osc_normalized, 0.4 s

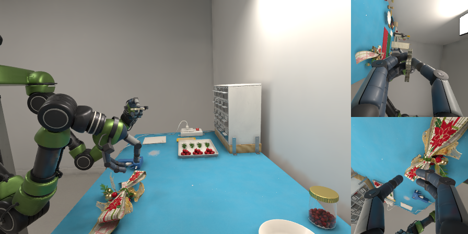R 644 -249 141, 28 35 -90, -90 -24 -37, 26, tips 0 -22 146, 12 21 147, -12 21 147. L 610 100 262, 45 -89 2, 3 4 100, 1, tips 0 9 144, 12 -9 146, -12 -9 146. Camera 808 -790 364, -3 99 -17, 100 2 -6

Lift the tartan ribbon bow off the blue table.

[-0.142, -0.137, -0.092, 0.001, 0.259, -0.273, 0.58, 0.000, 0.000, 0.000, 0.000, 0.000, 0.000, 0.000, 0.000, 0.000, 0.000, 0.000, 0.000, 0.000, 0.000, 0.000, 0.99, 0.000, 0.000, 0.000, 0.000, 0.000, 0.000, 0.000, 0.000, 0.000]
